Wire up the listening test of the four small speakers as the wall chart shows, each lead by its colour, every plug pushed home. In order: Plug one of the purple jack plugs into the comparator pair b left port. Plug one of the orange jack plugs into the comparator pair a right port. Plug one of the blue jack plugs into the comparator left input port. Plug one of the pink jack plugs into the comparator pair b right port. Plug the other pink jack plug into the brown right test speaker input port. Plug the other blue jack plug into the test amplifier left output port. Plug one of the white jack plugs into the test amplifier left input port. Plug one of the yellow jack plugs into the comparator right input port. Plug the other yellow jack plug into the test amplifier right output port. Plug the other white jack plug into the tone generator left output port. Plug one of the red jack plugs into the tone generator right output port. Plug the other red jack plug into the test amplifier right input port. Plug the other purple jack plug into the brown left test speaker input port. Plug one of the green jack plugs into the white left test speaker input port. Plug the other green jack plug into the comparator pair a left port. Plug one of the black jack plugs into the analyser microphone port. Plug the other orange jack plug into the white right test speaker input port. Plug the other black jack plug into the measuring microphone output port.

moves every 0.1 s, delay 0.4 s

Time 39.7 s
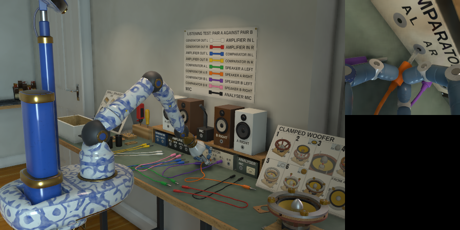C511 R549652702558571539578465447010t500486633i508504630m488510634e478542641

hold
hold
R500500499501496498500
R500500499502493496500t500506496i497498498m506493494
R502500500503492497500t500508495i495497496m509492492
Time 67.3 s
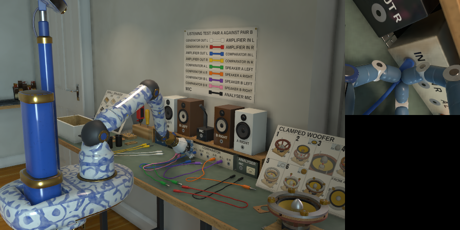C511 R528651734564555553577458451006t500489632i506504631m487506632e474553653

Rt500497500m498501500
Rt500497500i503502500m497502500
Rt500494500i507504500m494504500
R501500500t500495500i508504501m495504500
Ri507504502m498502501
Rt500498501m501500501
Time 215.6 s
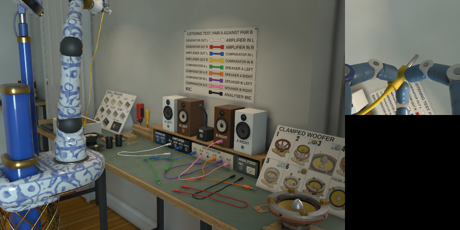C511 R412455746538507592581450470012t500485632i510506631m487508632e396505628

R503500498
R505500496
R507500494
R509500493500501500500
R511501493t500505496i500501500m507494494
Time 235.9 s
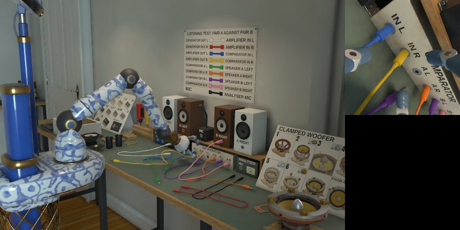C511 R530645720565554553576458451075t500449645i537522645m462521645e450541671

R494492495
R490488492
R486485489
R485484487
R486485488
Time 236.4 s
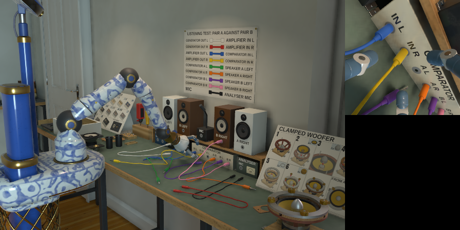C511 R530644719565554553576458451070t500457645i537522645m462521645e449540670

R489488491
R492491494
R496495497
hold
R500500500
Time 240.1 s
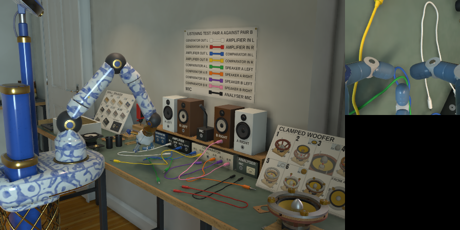C511 R456638710465575556549463579022t500480632i516509632m484509632e436523661

R479504502497485499500
R482504502498488499500
R485504501499491499500
R489505501499493499500
R493504502499496500500
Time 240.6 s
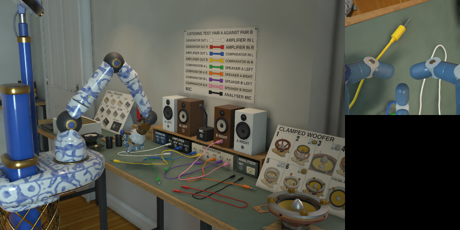C511 R441640710450578538519468593022t500480632i516509632m484509632e433523667

R496503502
R498502500500499500500
hold
hold
hold
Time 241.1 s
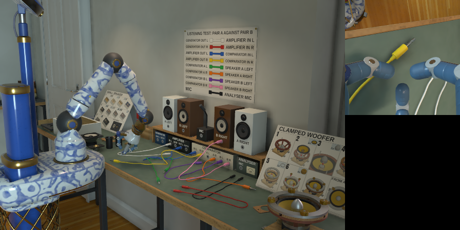C511 R434643711446580528504470595022t500480632i516509632m484509632e432523671

R498501501
R496503503
R492506505
R488508506
R486510507e503504503
R487512507
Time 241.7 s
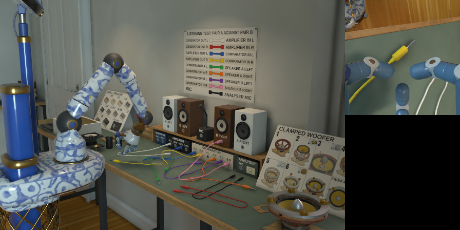C511 R433644711446580527503470595022t500480632i516509632m484509632e432523671

R490511506
R492509504
R495506502
R498504501
hold
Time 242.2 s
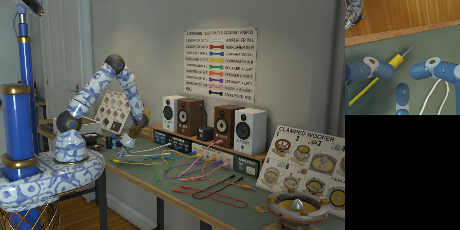C511 R427649714446580527503470595022t500480632i516509632m484509632e433526673

hold
hold
R500502500
R500505499
R500507499500500499500
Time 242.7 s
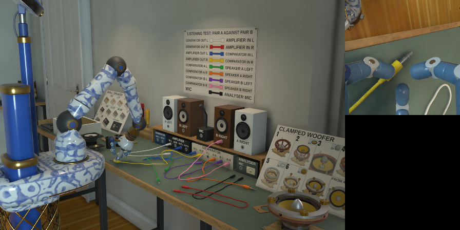C511 R425652716446580527503470595022t500480632i516509632m484509632e435528675

R500509499
R500509500
R500507500
R500505500
R500503500
hold
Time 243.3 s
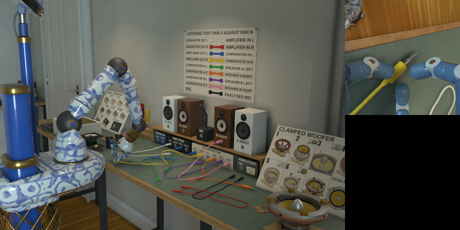C511 R425655715447580527503470595022t500480632i516509632m484509632e436529676

R500500500
hold
hold
R500501500
R500502500
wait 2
R500501500500500500500t500505500i496498500m504498500
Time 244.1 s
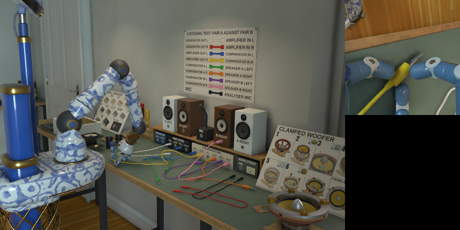C511 R425657716447580527503470595022t500480632i516509632m484509632e438531677

hold
hold
Rt500499500i496498500m499500500
Ri496498500m499500500
Rt500501499i498499499m502498498
Rt500504498i496498497m506496497
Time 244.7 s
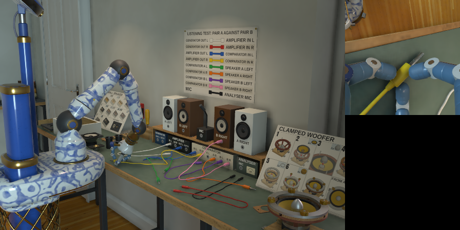C511 R425658715447580527503470595017t500484632i514508632m486509632e438531677

hold
Ri497498498m504497498
hold
Ri499499500
hold
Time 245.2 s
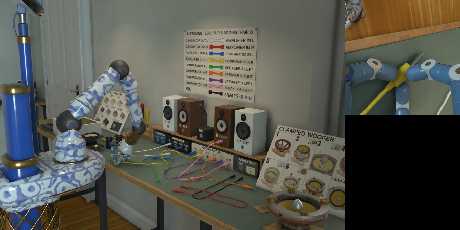C511 R425658716447580527503470595014t500484632i512507632m486508632e438532677

hold
R500497500t500504497i498499499m506495495
R500493500500501500500t500505497i497498499
R501487499500502500500t500503498i500500501m504496497
R503480498500504500500m504495497
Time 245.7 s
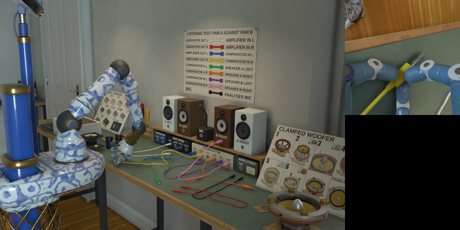C511 R425658716447580527503470595012t500485632i510506630m487508632e438532677

R504472497500507501500
R506466495500509501500e481476480
R508459494500512500500e475473475
R510454493500514501500t500505497i499500500m505494495e467472473
R511451492501516501500e462474473
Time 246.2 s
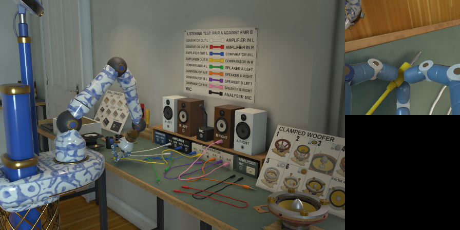C511 R426652715448580529506470595012t500485632i510506631m487509632e434527675

R511450492501518501500i498499499m506493494e459476472
R512449492501518501500
R512449492501518501500i499499500
R513452492501518501500t500506496i499500500
R515457493501518501500
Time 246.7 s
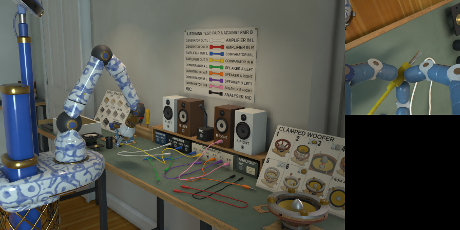C511 R430629712456580541529470591012t500485632i510506631m487508632e418513661

R520468494501518501500
R524479495500519501500
R528491496500519501500t500505497i501501501m505493495
R531502498501518501500m504493496
R536515499501518500500
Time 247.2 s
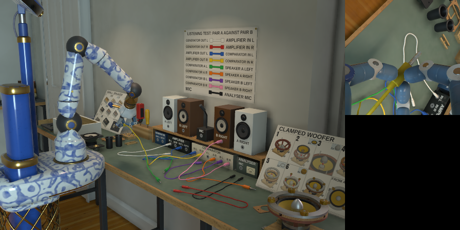C511 R438603708472579555558469575012t500485632i509506631m487508632e396504648

R539524501501519499500t500505496m505493495
R539528504501519499500t500506496i499499500m505492494
R538531507500519499500m506492494
R537532511500519499500
R534532516501519499500
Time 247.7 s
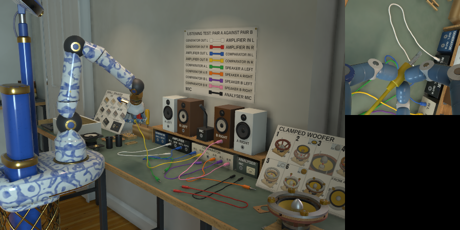C511 R454601707491578562581469550012t500485632i510506631m487508632e397504647

R532533521501519499500
R530533524500519498500
R529533527500519498500
R528534529500519499500
R527534530500519499500
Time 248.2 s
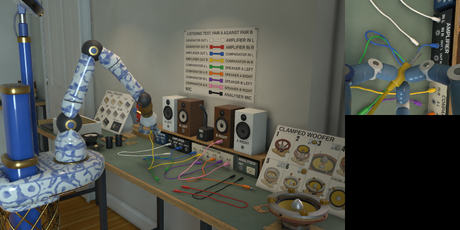C511 R475617712513577562593469519012t500485632i510506631m487508632e414510655

R527533529500519498500
R527531528500518498500
R527528528500516498500
R524524526501513498500
R520520522501510499500
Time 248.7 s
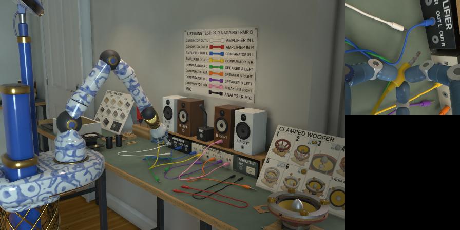C511 R492636727534577554594469486012t500485632i510506631m487508632e430521668

R517514517500507499500
R513510513500504499500
R508506509500502499500t500506497i495497496m508495495
R505503505500501499500t500505498i496498497m506496496
R503501502t500504498i498498498m505496497
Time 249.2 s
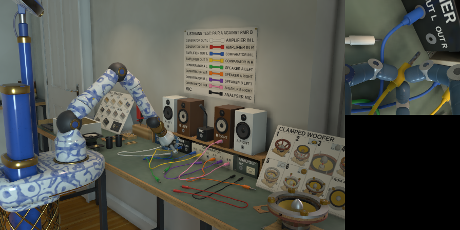C511 R506650740548576544586468461012t500485632i510506631m487508632e434537689

Rt500504498i499499500m505496497
hold
hold
hold
hold
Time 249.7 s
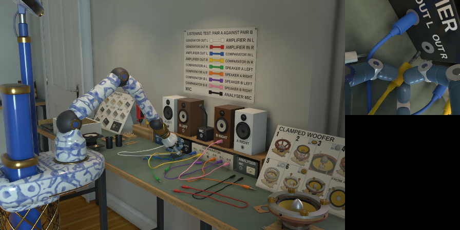C511 R511653744550576542584468457010t500485632i508505629m488509632e435542693

R500499501501502498500
R501498502503504496500
R501498503503504495500t500505497i498499499m506495496
R501497502503504495500m505495496e483506519
hold
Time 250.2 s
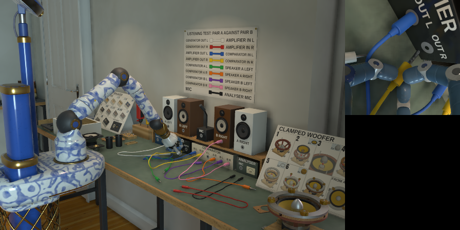C511 R511653744550576542584467457010t500485633i508505630m488509633e435542693

hold
R501500500
hold
hold
R501500500500501500500
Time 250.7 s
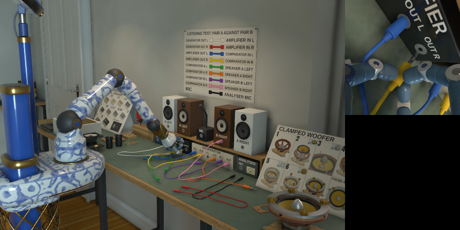C511 R511652746558570542579464451010t500485633i508505630m488509633e428544701

R502500501
R502500503
R503500503
R504500503
R504500503
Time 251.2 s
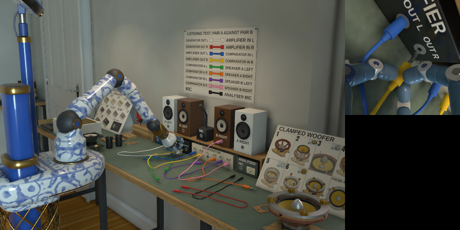C511 R512652745558570541579464450010t500485633i508505630m488509633e428544701

R504500503501501500500
hold
R501500501500500500500
hold
hold
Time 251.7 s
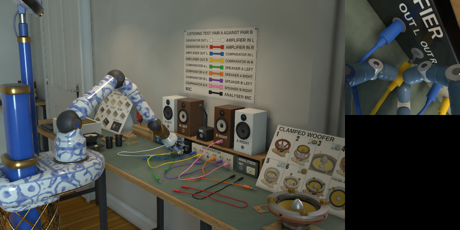C511 R514652747558570541579464450010t500485633i508505630m488509633e429545701

R500499500501498499500t500506497m506494495
R500499500502495498500t500507496i496498498m508493494
R502500501502495497500e502503500
R503500502501496498500m509493494
R504500503501497499500t500508495i496497498m510492493
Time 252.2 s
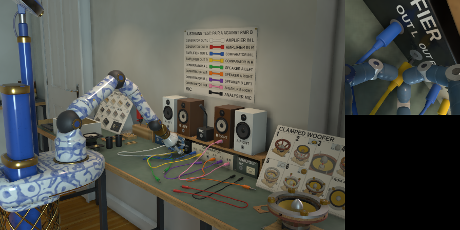C511 R514652748558570541579464450010t500485633i508505630m488509633e430546701

R505499503t500509495i495497497m511492492
R505500504t500510494i494496497m512491491
R505500505i495497497m513491490
Rt500511493i494496497
hold
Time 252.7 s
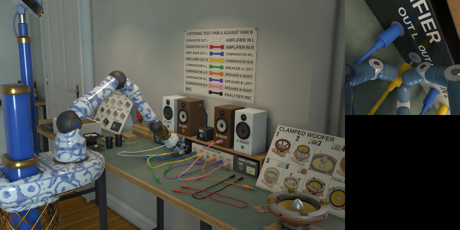C511 R515652748557567547581463455009t500485633i506504629m488509633e432546700

hold
hold
R501500500
R500500500
Rt500507495i499499499m510493493
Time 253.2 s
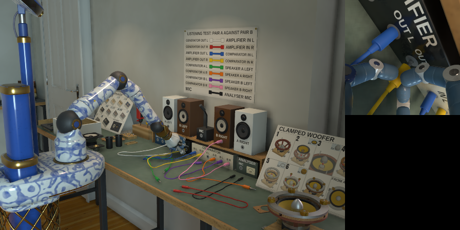C511 R516652749557567548581463455008t500485634i505503628m487509634e433547699

Rt500500497i506503502m502498496
Rt500495499i511506504m496501499
Ri512507505m495501499
Rt500495500m495501500
Rt500496500i504502501
Rm499500500
hold
R498500499501500498500t500498501
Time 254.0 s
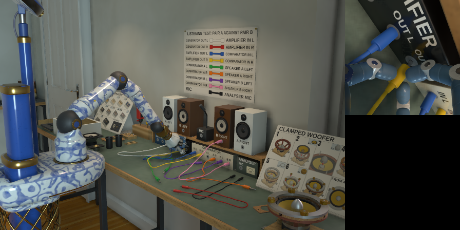C511 R516652749557567548581463455017t500482632i513508631m485509632e433547699

R496501497503500496500
R494501496505500494500
R494501495506500493500t500499501
R495501495505500493500e489509514
R496501496503500495500t500500501
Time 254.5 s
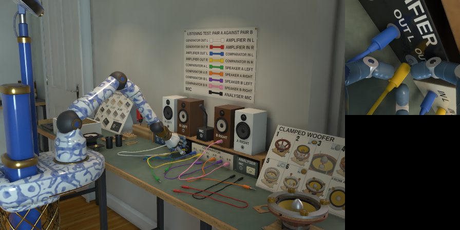C511 R516652749558565549580462454024t500480632i517510632m482510632e432547700

R497500498502500497500
R499500499
hold
hold
R500501500t500501500
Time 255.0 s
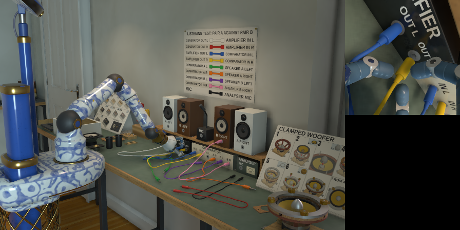C511 R513652747564555554577458451024t500480633i517510632m483510632e427551706

R500501501500501500500t500503500i498499500m502499500
R499501501t500505499i496498500m504498500
Rt500505499m504498500
Rt500505500i496498500m504498500
Ri496498500m504498500
Rt500504500i496498500m504498500
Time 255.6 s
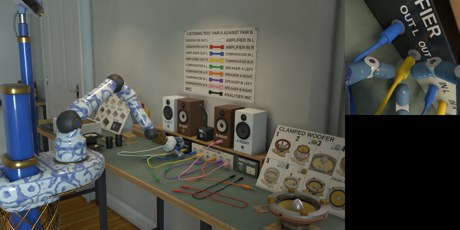C511 R513653747565554554576458450023t500481633i517510632m483510632e427551707

Rt500504500i496497500m504498500
Rt500504500i496497500m505498500
Rt500503497i495497496m506497496
Rt500504497i494496496
Rt500505496m507496495
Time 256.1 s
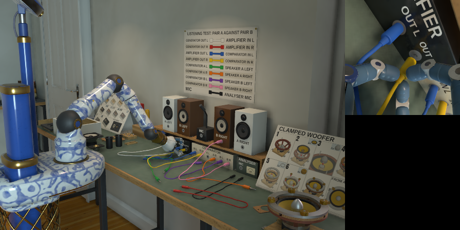C511 R513653747565554553576458450010t500488633i511507632m488507633e427551707

R501500501t500504498
R502499501
R504499503
R506499505
R507499506
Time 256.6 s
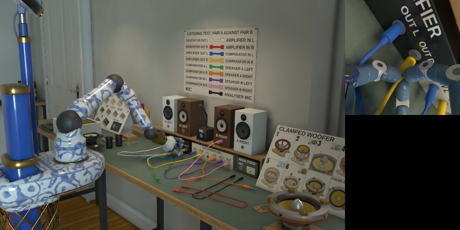C511 R513652747565554553576458450006t500489632i510506632m490506632e427551707

R509499508
R510500509
R509501508
R508500507
R508500507
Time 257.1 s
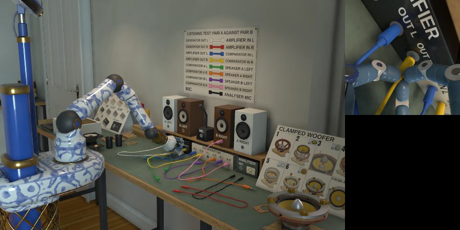C511 R514652748565554553576458450006t500489632i509505632m490505632e427551706

R508500507
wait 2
R505500504
R502500502
R502500502t500502499i499500499m504499498
R502500502t500496500i504502500m498502499
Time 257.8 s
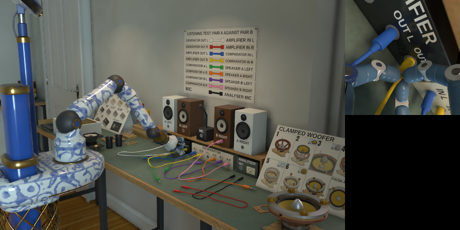C511 R516652749565555553576458451006t500488632i509505631m489505632e428552706

Rt500493500i508504501m495504500
Rt500492501i508505501m494504501
Rt500493501m494504501
Rm497502501
Rm499500500
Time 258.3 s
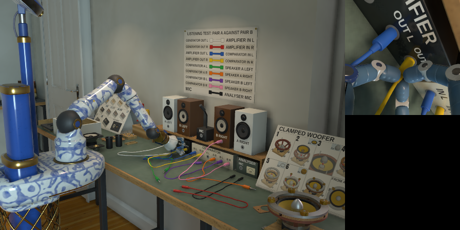C511 R516652749565554553576458450008t500487632i510505631m489506631e428552706

Rt500497501
R498500499
Rm501500500
R497498498
R496495498499500500500
R493491498499501501500t500499500
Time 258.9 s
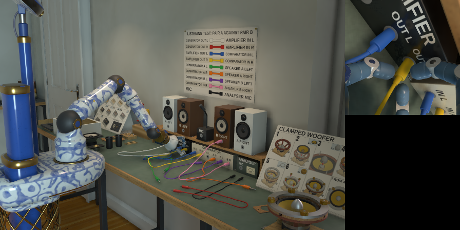C511 R516652749565554553576458450023t500480632i517510632m483510633e428552706

R490489498499503502500
R486487498498505503500
R482485499497507504500t500501500e476482502
R477485499496509506500t500502500e470480503
R473485500495511508500t500503500i499499500m501499500e467480502
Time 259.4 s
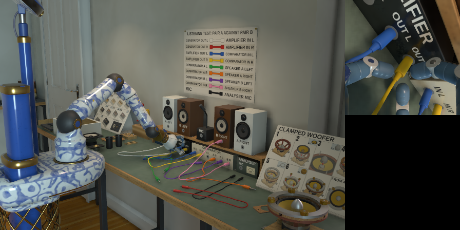C511 R514650749565555553576458450023t500479633i517510632m484510633e427549706

R470487501495513509500t500502498i497498498m503498498
R468489502495514510500t500501500i499499500m501499500
R468491503495514510500
R471493503496513509500
R476495503496511508500
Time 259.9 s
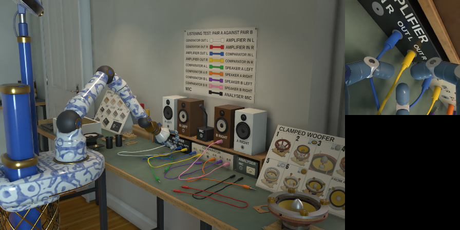C511 R503643748566564540572462442022t500481633i517510632m484510633e414539706

R482497502497509507500
R488499502498507505500
R492500501498506504500
R496502501
R500502501
